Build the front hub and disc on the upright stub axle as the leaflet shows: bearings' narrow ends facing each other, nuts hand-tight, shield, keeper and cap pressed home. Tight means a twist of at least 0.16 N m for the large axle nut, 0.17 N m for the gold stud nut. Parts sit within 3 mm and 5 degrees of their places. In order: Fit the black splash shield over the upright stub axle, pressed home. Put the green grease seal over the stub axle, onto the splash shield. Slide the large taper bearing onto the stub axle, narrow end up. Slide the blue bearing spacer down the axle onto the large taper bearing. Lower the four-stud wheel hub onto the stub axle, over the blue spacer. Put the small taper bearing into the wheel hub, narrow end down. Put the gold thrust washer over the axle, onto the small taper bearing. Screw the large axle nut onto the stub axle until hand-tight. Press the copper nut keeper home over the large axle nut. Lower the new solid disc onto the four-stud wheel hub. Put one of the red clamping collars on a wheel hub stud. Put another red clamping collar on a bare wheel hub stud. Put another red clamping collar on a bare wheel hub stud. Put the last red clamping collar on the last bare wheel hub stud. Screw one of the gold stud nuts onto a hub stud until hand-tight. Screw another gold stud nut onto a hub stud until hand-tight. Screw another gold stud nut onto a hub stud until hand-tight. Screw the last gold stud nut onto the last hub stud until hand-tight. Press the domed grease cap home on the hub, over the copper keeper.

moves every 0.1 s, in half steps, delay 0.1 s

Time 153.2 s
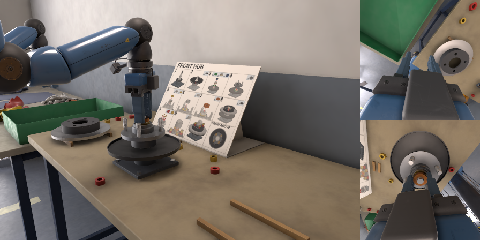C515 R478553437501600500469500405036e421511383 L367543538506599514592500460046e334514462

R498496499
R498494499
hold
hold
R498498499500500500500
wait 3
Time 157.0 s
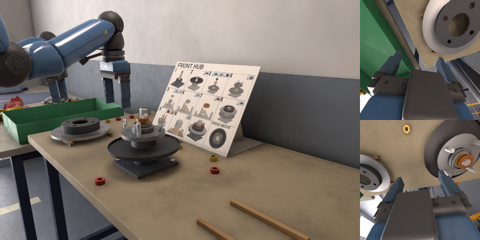C515 R454547460501600500569500428094e415509392 L381556529508600500506500400094e337514461

R471514527500462500500 L513514490501536503500
R471516527501462498500 L513514490501534503500
R473516527503462499500 L513514490499534502500
R472516525502464501500 L513514490499536502500
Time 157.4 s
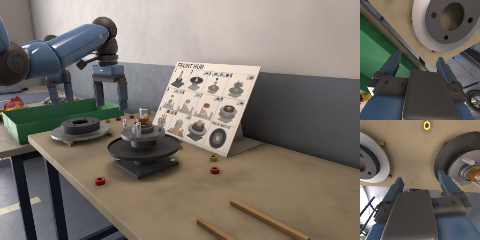C515 R448550465502600501586499448094e414509394 L383559528506600499482500402094e338514461

R471516527502464501500 L515514491502536501500
R471518527500462500500 L515514491502536501500
R472516525500462500500 L513514490501536503500
R472516525500464500500 L515514491501536503500
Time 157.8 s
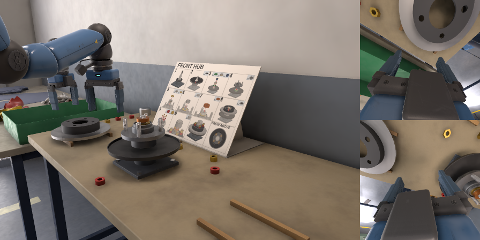C515 R441554471501600501598500478094e412508397 L387563525504600498452500412094e339514461

R473516527502464501500 L515514491502536501500
R474518526502462501500 L512514492502536501500
R472518525502462501500 L513514490502534501500
R472516525501462498500 L517516490502524501500
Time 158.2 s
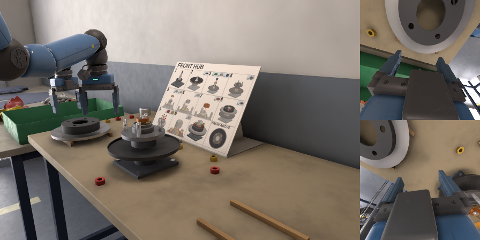C515 R436558477500600502600500504094e411507400 L390565524502600498432500426094e340514461

R474516526501464498500 L517518490500514500500
R471516527502464501500 L511510494500508500500
R471518527502462501500
R471518527500462500500
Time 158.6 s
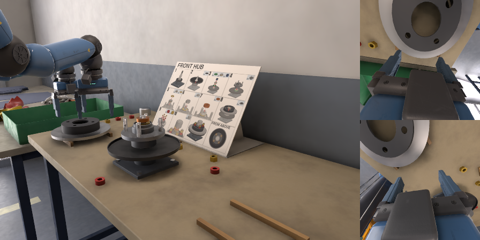C515 R430562482499600502595500532094e409505404 L392568522502600498425500434094e341514461

R472516525500464500500
R472516525502462501500
R474516526502464501500
R474516524500474500500
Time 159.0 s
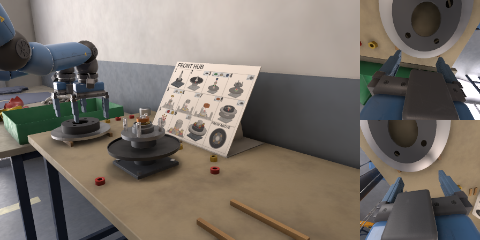C515 R423566488499600502581500558094e408502408 L392568522502600498425500434094e341514461

R477514523500484500500
R485508513502492501500
hold
hold
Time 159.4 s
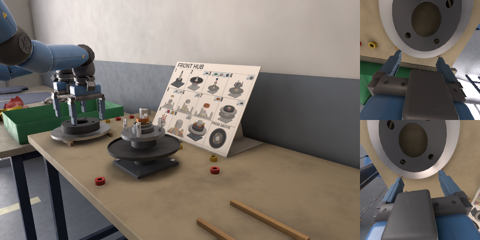C515 R419569492498600502574500567094e406500413 L392568522502600498425500434094e341514461

hold
hold
hold
hold
R501500498
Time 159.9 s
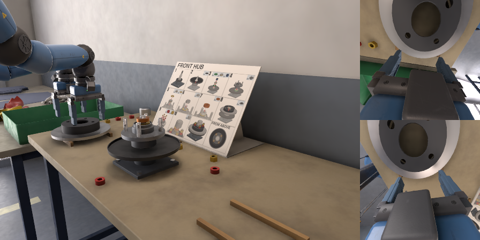C515 R419568492498600502575500567094e406500413 L392568522502600498425500434094e341514461

hold
hold
hold
R495526507 L508526492
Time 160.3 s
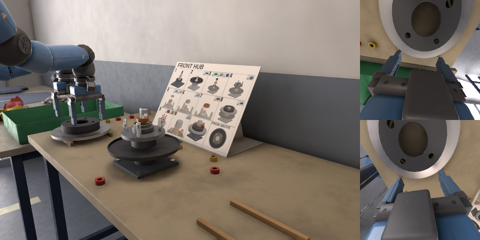C515 R420569492498600502575500567094e406500412 L392568522502600498425500434094e341514461

R490550513 L515552487
R490552513 L512554488
R494538508 L508540492
R497520503 L502522496
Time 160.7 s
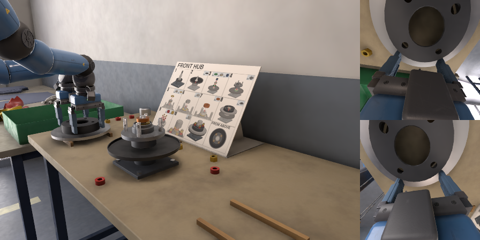C515 R418578494498600502575500567094e406497417 L395578520502600498425500434094e342514460

hold
L499500497
hold
hold
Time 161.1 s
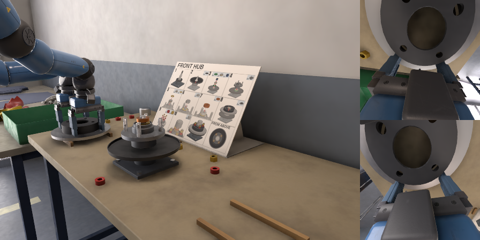C515 R418579494498600503575500567094e406496418 L395580520502600498425500434094e342514460

R498500505 L503500497
R494500508 L508500492
R492500509 L511500490
R489498510500502500500 L513498486
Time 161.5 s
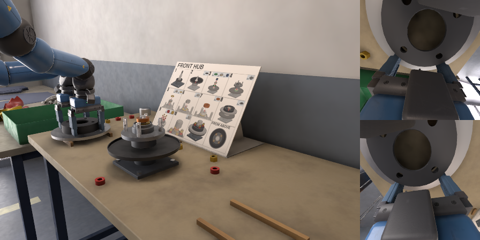C515 R417580495498600502574500567094e406495419 L395580519502600499426500433094e342514460

R485490515 L514492482
R484478517 L515482480
R482462521504502502500 L518466479
R481446522 L518450479
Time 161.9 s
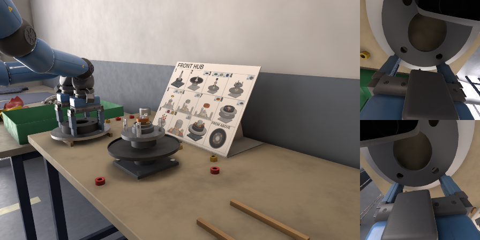C515 R417579495499600499574501567094e406495419 L396578519500600499426499433094e342514459

R479440523 L518444479
R479446523 L517452477
R479460523 L519468478
R480474526
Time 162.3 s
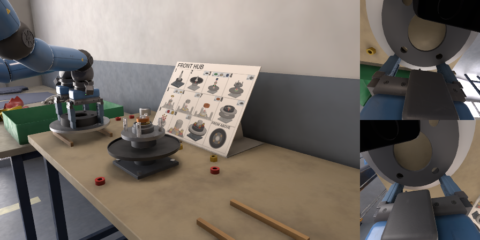C515 R417572494500600499575501567094e406496417 L396571519499600500426499433094e342514459

L519486482
hold
hold
hold
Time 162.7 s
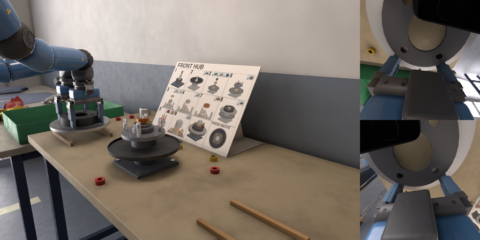C515 R417573494499600499575501567094e406496417 L396572519499600500426499433094e342514459

R486470516 L526478470
R496464509 L534470462
R504458500 L544464454
R514454493509500504500 L551460448
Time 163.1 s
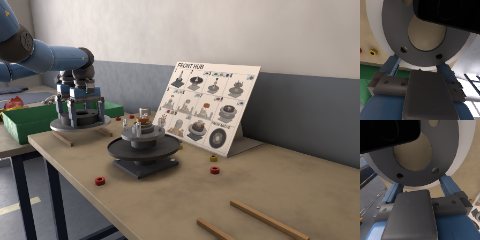C515 R420570491500600499575501566094e406499413 L399569516499600500426499433094e343514458

R521450487 L560454439498500495500
R526444481 L564450434
R530440476 L570448430
R531440474 L571446428
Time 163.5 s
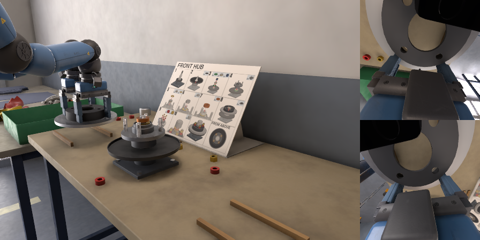C515 R429564483499600500574501567094e408503407 L407563508498600500426499433094e345514457

R532440472 L571444428
R532440472508500501500 L571444428
R534440473509500500500 L573444427501502492500
R533442471511500496500 L571444426503502488500
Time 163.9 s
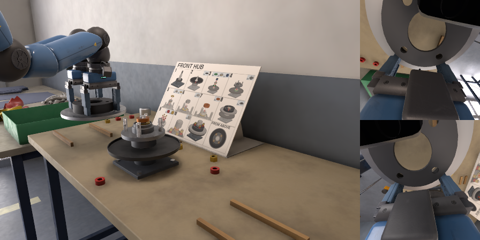C515 R440555472499600501575500567094e411507399 L418554497499600500426499433094e351512456

R531442470513500495500 L572442425506502487500
R529442469514500493500 L570444424506502485500
R531446468513500495500 L571448422505502485500
R534454467512500497500 L573452423503502488500
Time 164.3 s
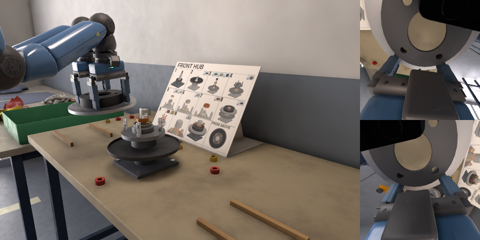C515 R453545460505600507574491566094e413511389 L431545484504600506426508433094e357511453

R537462466 L578462423
R538470464 L578470421
R540476463 L579476419499502493500
R540480463507498503500 L580478417
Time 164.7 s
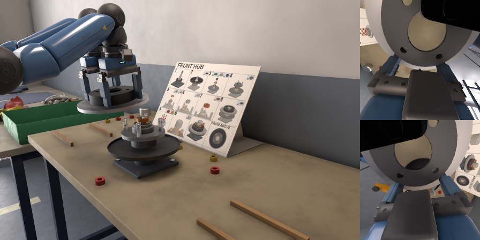C515 R466543447506599508575490566094e415512383 L444542472505600508426509433094e366507450

R538480462 L578480416
R538480462 L577480418
R538484462 L577484418
R538488464 L577488418499502493500
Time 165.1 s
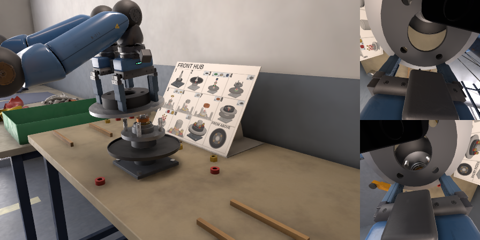C515 R479543435506599509575490566094e419512380 L457542459504600508426509433094e376501446

R531496468507498505500 L571494422
R524504475506498507500 L563502431496502494500
R507516494501498512500 L546514450490502498500
R488522512498498514500 L530520467488502501500
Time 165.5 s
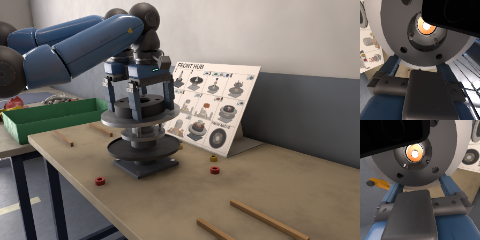C515 R489548425504600506575493566094e423512378 L467548449502600507426505433094e385495443

R480518522499498513500 L519516476488500501500
R479508523501498512500 L518506479490500498500
R480494522 L519490478
hold
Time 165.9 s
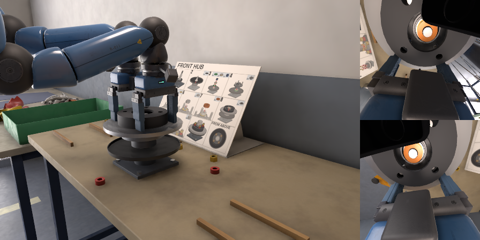C515 R489554426499600502575500566094e424511379 L467554450497600502426499433094e388492444

L518478473
hold
hold
R480482522
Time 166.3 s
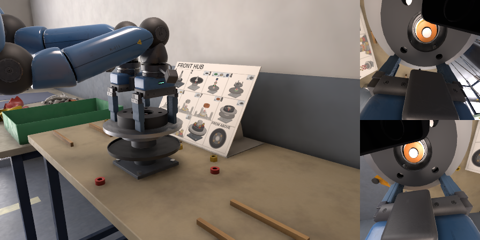C515 R489554425499600502575500566094e424511379 L467554449497600502426499433094e388492444

hold
hold
hold
hold
R479484519507498503500 L518482475
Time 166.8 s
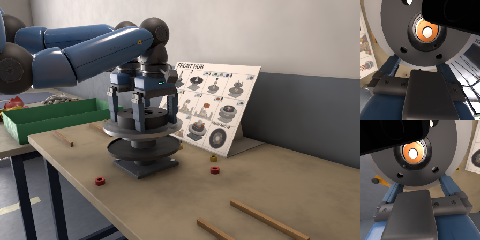C515 R489554425499600502575500566094e424511379 L467554450497600502426499433094e388492444

R479486519 L516486474498500490500
R479488519 L518488475
R479488519 L518486475
R480490522 L519486476
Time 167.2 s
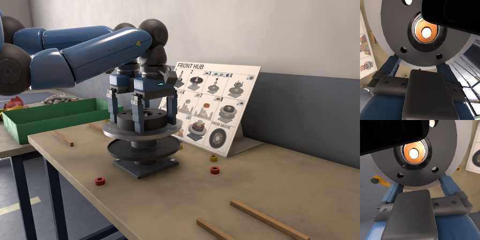C515 R488555425500600502575499566094e423511379 L467555449498600502426500433094e387493444

R480490520 L519488476
R480490520 L519488476
R480490520 L519488476
R480490522 L519488476
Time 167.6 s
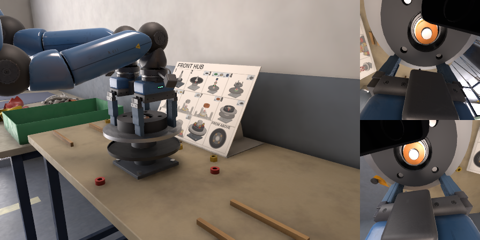C515 R488557425500600502575499566094e423511378 L467557449498600502426500433094e387493444

R480490522 L519488476
R480492522 L519488476
R480494522 L519490476
R480496520 L519492476
